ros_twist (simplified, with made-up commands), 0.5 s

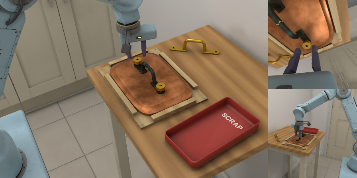R 537 53 75, 0 0 -100, -95 31 0, 33. Camera 198 -744 709, 29 69 -67, 89 -45 -8

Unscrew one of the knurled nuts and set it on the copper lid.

twist: {linear: {x: 0.024, y: 0.019, z: 0.001}, angular: {x: -0.01, y: 0.00, z: -2.02}}
gripper: {position: 0.032}
